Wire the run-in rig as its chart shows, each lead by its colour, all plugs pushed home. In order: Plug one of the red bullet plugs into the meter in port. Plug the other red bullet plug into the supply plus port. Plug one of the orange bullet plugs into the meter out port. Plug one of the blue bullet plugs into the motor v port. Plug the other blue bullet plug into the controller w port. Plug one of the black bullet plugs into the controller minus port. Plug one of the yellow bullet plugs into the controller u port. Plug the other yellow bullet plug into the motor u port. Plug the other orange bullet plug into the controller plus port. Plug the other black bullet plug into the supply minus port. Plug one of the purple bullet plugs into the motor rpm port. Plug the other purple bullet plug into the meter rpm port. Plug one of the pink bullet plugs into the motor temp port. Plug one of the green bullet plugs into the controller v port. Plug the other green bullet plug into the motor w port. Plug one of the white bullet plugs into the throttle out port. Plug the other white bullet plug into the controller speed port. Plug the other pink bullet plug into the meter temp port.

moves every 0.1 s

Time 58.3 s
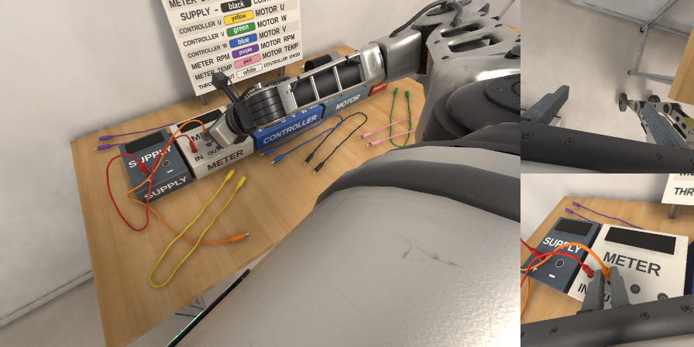C555 R464601346432564535546500589011e569541335 L376573203489598517583500556110e410557139 E457554

R500501500
R500502501
R500503501
R500505501
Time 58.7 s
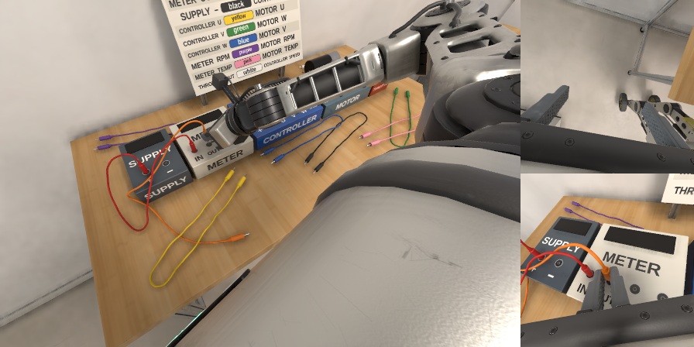C555 R464602347432564535546500589011e569541335 L376573203489598517583500556110e410557139 E457554

R500506500
R500506500
R501506500
R500507500
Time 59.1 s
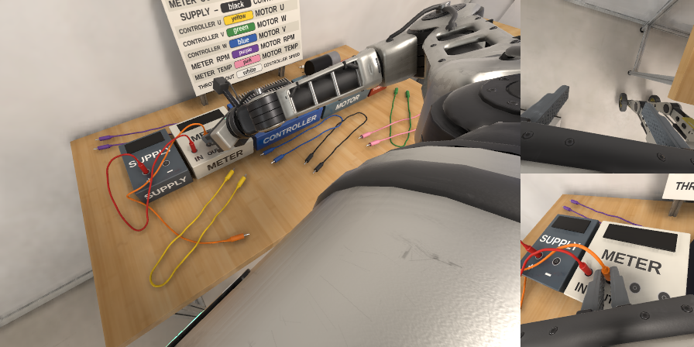C555 R464604347432564535546500589011e568542335 L376573203489598517583500556110e410557139 E457554

R500507500
R500507500
R500509500
R500510501
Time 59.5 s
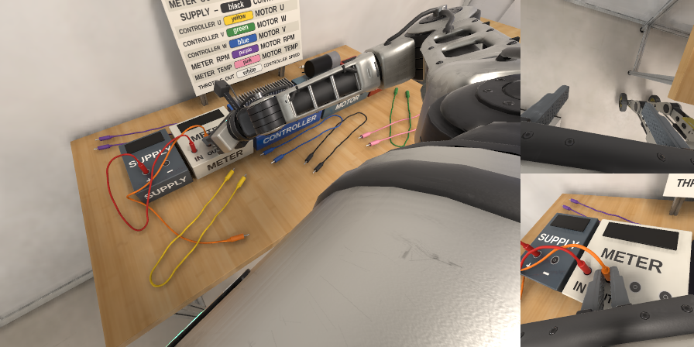C555 R464605347431563536546499589011e568543335 L376573203489598517583500556110e410557140 E457554

R500512500
R500511500
R500513500
R501515500
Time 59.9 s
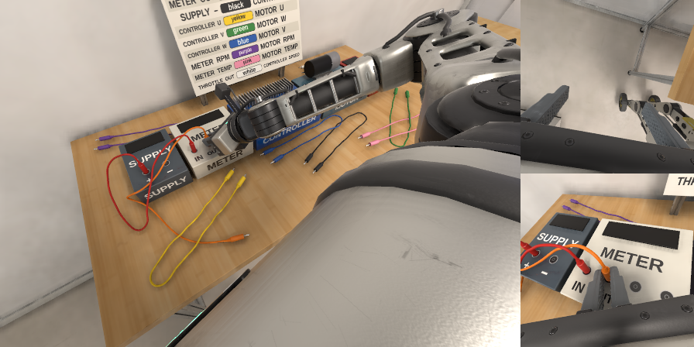C555 R464606347430562536546499589011e568544335 L376573203489598517583500556110e410557140 E457554

R499501501500500500500
R500501501498500498500
hold
R500501500
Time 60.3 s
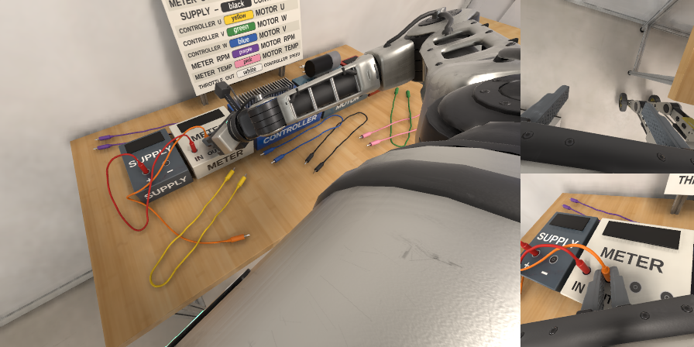C555 R464606347431563535545500589011e568543335 L376573203489598517583500556110e410557139 E457554

hold
hold
R500501500500500499515
R500501500499500499513
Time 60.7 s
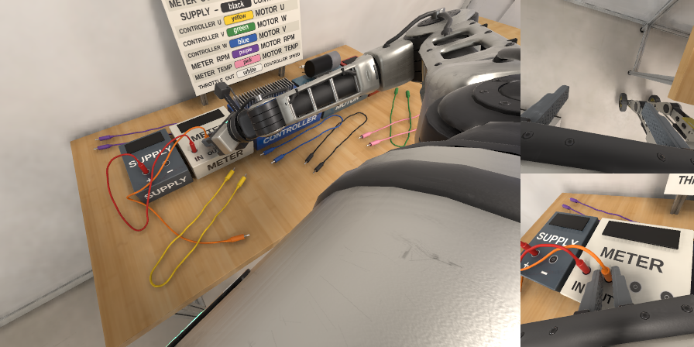C555 R464606347431563536546499589026e568544335 L376573203489598517583500556110e410557139 E457554

R500501500
R500500500
hold
R505493497
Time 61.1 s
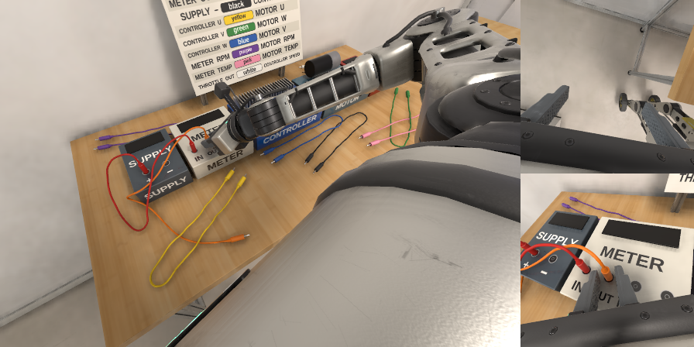C555 R464606347431564535546500589024e568543335 L376573203489598517583500556110e410557139 E457554

R511485494500501500500
R519477494499504498500
R524473494498507495500
R523478497496510492500
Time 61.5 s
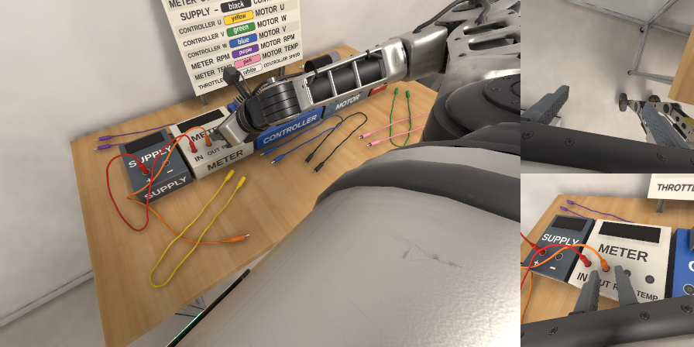C555 R472597344436567538550500586024e575539332 L376573203489598517583500556110e410557139 E457554

R518487501494513490500
R516491504493515490500
R515492504492515490500
R516493504492515491500
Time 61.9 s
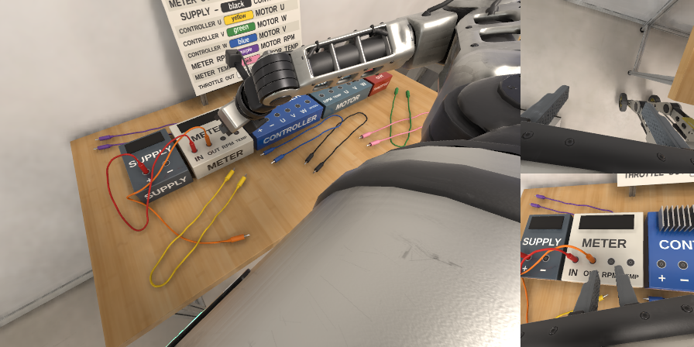C555 R480592345457580542569500572024e575536332 L376573203489598517583500556110e410557139 E457554

R515493504491516491500
R516494503491516491500
R516495503491515492500
R516498503490515493500
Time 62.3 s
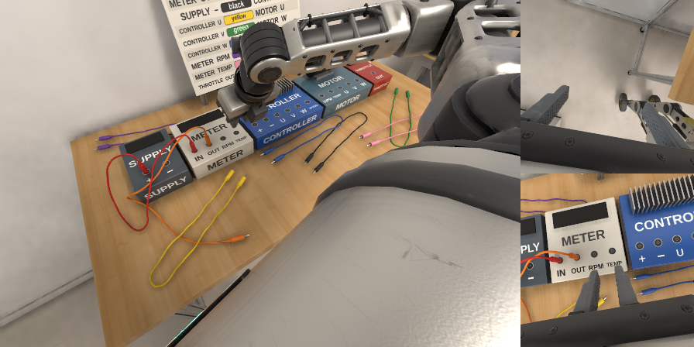C555 R486590346474588539582499557024e572534334 L376573203489598517583500556110e410557139 E457554

R515499502489515494500e495493503
R516501502489516494500
R516502502489516494500
R516504501489515495500
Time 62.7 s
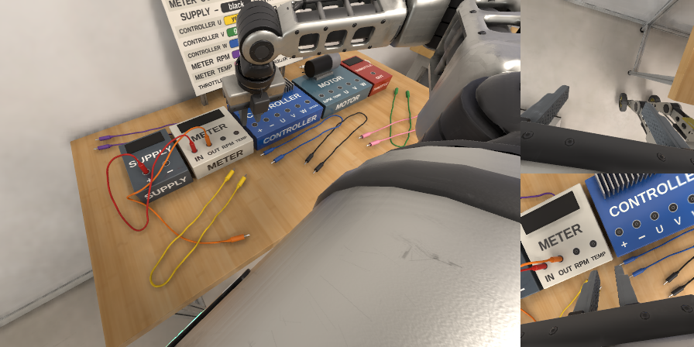C555 R493590347490596528593499537024e570533335 L376573203489598517583500556110e410557139 E457554

R516506501489515496500
R516507501488515497500
R516508501488515497500
R515508501488516498500
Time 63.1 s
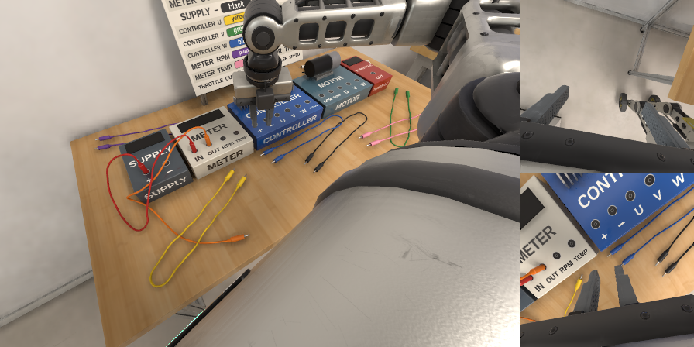C555 R501593348500600510599499512024e572533334 L376573203489598517583500556110e410557139 E457554

R515508501488516499500
R515507501488515500500
R514508501488515500500
R513508501488515501500
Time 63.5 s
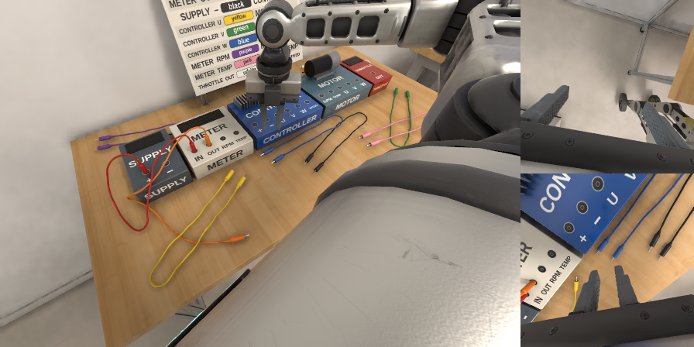C555 R507597348500600491599499489024e575534332 L376573203489598517583500556110e410557139 E457554

R513507501488515501500
R514507501488515502500
R513507501489515503500
R512508501489515504500
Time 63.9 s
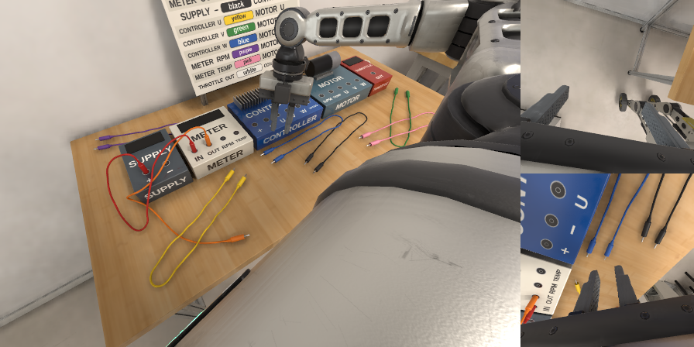C555 R512600348493597475595499467024e579534330 L376573203489598517583500556110e410557139 E457554

R510509501489515504500
R509510501490514504500
R507511501491514505500
R507512501491514505500
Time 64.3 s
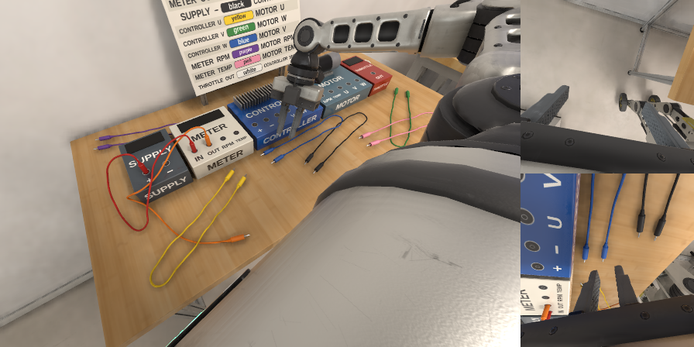C555 R516604349481592465587499450024e582535327 L376573203489598517583500556110e410557139 E457554

R506512501491513506500
R505512501492513506500
R504513501492513506500
R503514501492512507500
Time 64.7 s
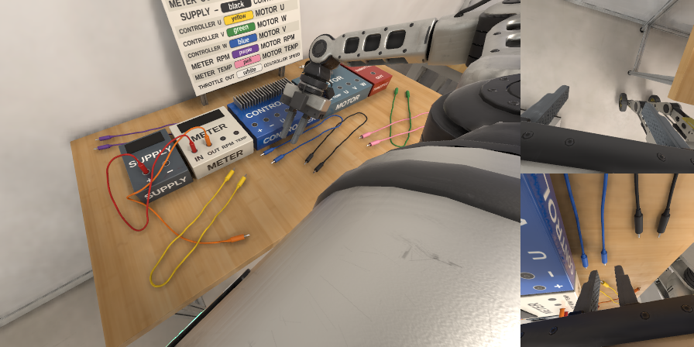C555 R518610349464583458574498433024e585536325 L376573203489598517583500556110e410557139 E457554

R503513501493512507500
R503511501495510506500
R502508501497508504500
R501504501498504502500
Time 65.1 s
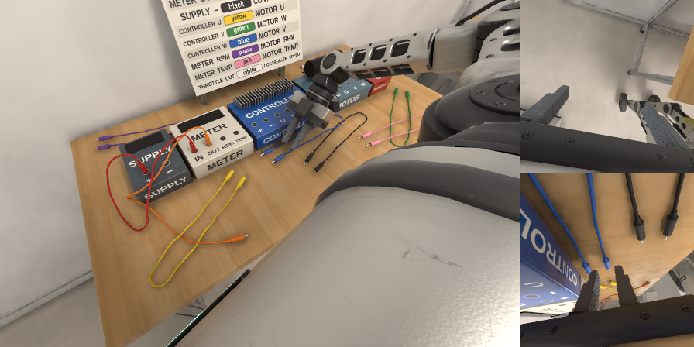C555 R519614349452577458564499423024e586536324 L376573203489598517583500556110e410557139 E457554

hold
R500500500500500500500
hold
hold
R496503496500501501500
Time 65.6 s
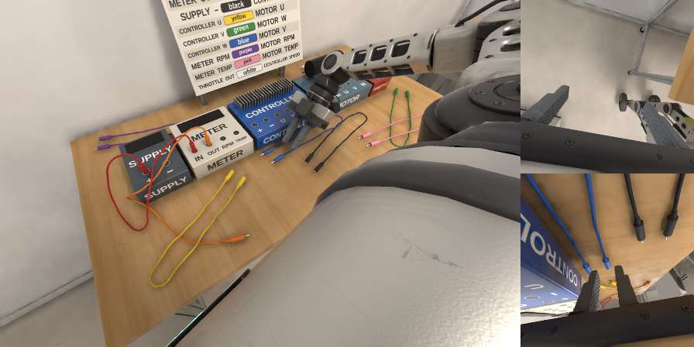C555 R519614350452577458564499423024e586536324 L376573203489598517583500556110e410557139 E457554

R491507491
R487509488501501501500
R485510488
R489512490
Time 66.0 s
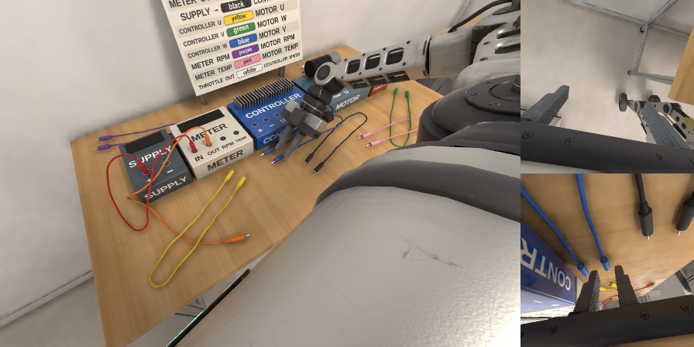C555 R513618345450577460563500422024e585537325 L376573203489598517583500556110e410557139 E457554

R494513494
R497511498
R499507500
R500504500
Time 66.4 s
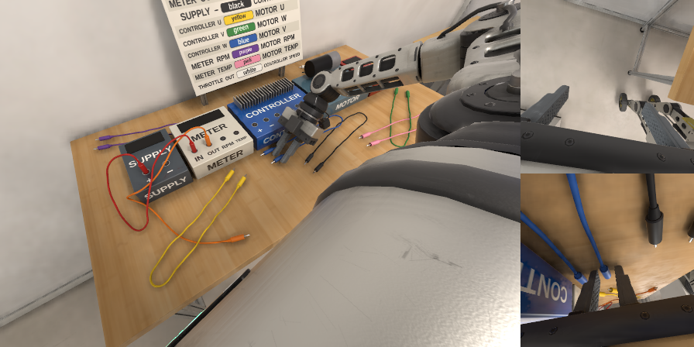C555 R512622344450577460563500422024e583539326 L376573203489598517583500556110e410557139 E457554

hold
hold
R500500500500500500476
hold
hold
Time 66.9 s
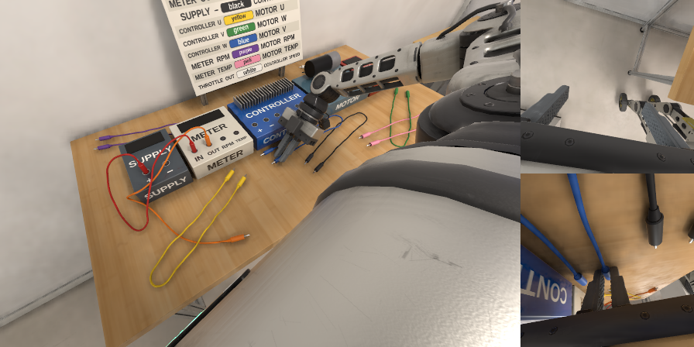C555 R512622344450577460563500422011e583539326 L376573203489598517583500556110e410557139 E457554

hold
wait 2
R500490500501499499500
R501478500502498498500
R502465500503495496500
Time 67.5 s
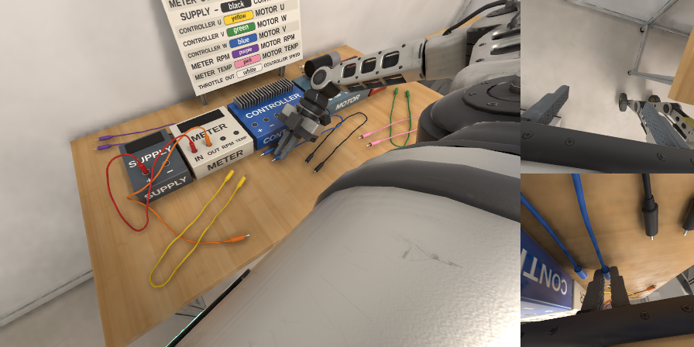C555 R512618344452578460564501423011e585537325 L376573203489598517583500556110e410557139 E457554

R503459500505491494500
R504462501507487493500
R505469501508485492500
R505474501508485492500
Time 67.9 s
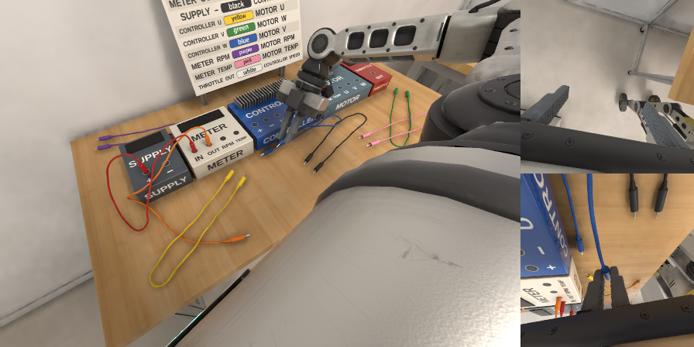C555 R514604344464585461574501433011e587534323 L376573203489598517583500556110e410557139 E457554

R505475501509484493500
R505476501510484493500
R504475502510484494500
R504475502510484495500
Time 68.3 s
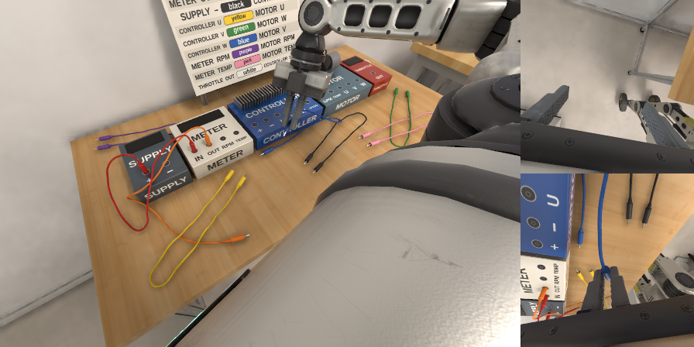C555 R516591345484594469589500455011e586533324 L376573203489598517583500556110e410557139 E457554

R504475502510484495500
R504475502511485496500
R504475503511485497500
R504475503511484497500
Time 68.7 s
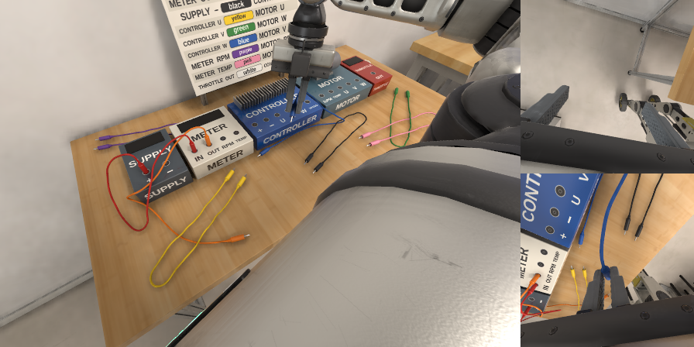C555 R518581346495598482597500476011e586532325 L376573203489598517583500556110e410557139 E457554

R503474503512484498500
R502474503512484499500
R503474503512485499500
R502472503513486500500
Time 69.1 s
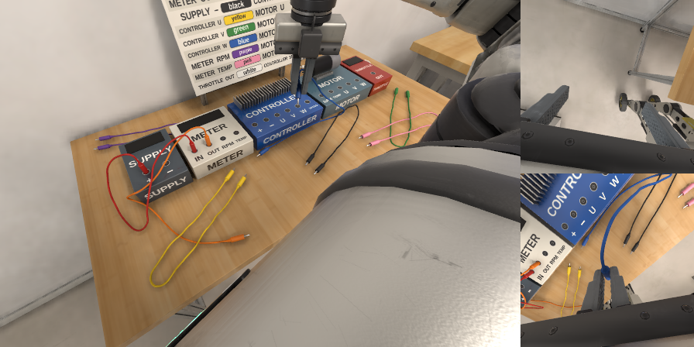C555 R519569347500600499600500500011e586531325 L376573203489598517583500556110e410557139 E457554

R502469502513486500500
R502467502514487501500
R502466502515489502500
R502463501516490503500
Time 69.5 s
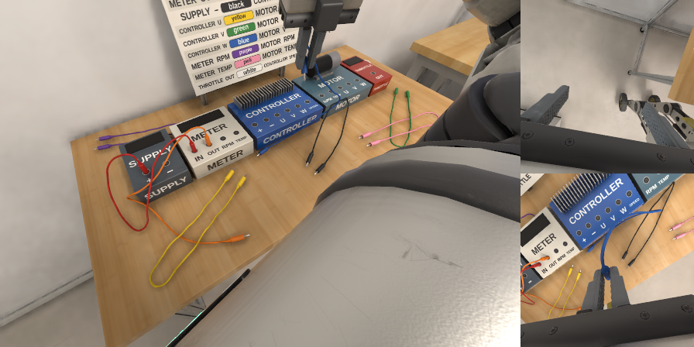C555 R520555348496598520598500519011e587529323 L376573203489598517583500556110e410557139 E457554

R502461500517491504500
R501459500517493505500
R501458500518494505500
R501457499518495506500
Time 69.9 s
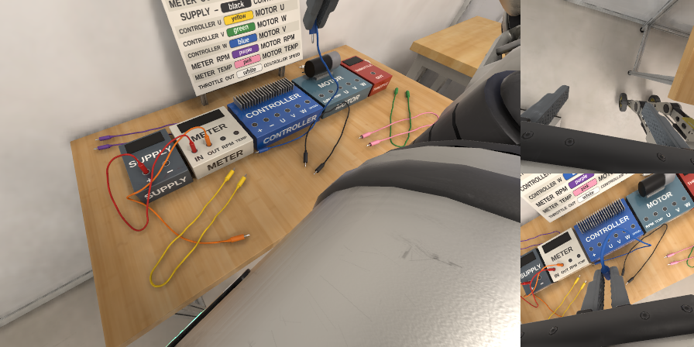C555 R521538348487589544595500530011e589528322 L376573203489598517583500556110e410557139 E457554

R502456498518496506500
R502455498518497506500
R501455498518498507500e497494501
R501455498518498507500e497493501
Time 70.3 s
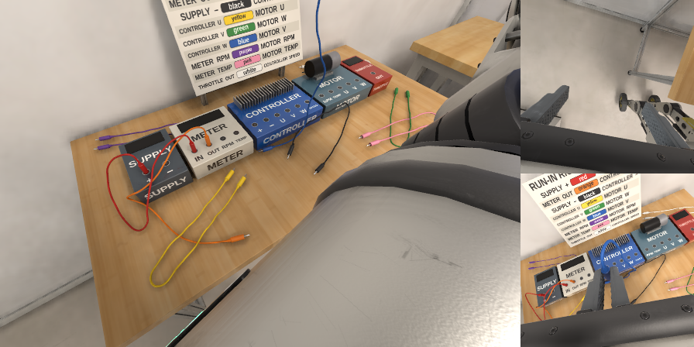C555 R522519347476572565594500534011e588526322 L376573203489598517583500556110e410557139 E457554

R502455499519498507500e497492500
R503456499519499507500
R503457500518501507500
R504459501518502507500
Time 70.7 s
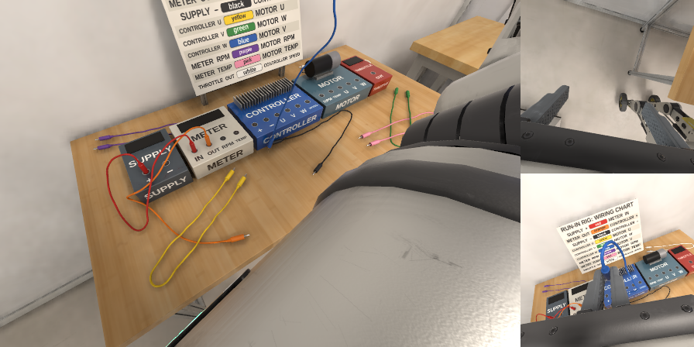C555 R523499346469549581594500535011e586523323 L376573203489598517583500556110e410557139 E457554

R505460501518503507500
R506461501519505506500
R507463501518506506500
R508465502518507505500
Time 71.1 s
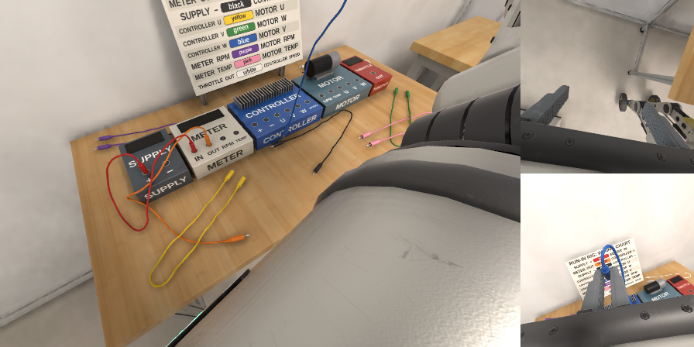C555 R525483347472523593596500529011e584520325 L376573203489598517583500556110e410557139 E457554

R508466502518507505500
R508468503518508504500
R509469503517509504500
R509471503517510503500
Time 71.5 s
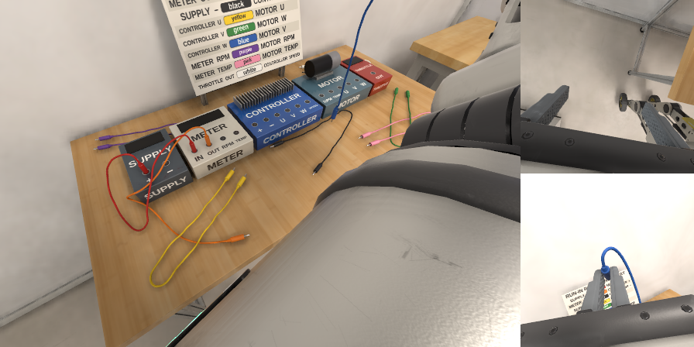C555 R529469348482497598598500518011e582518326 L376573203489598517583500556110e410557139 E457554

R509473503516511502500
R511476504515513501500
R512479505513515500500e498496501
R512482505512516500500e496496502
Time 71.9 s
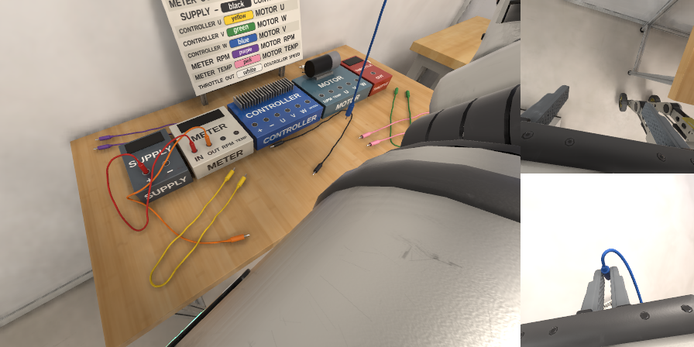C555 R534458350501475597600499499011e581517327 L376573203489598517583500556110e410557139 E457554

R513485505510517500500
R512491506507518499500
R513494506505519499500
R513497506503519499500
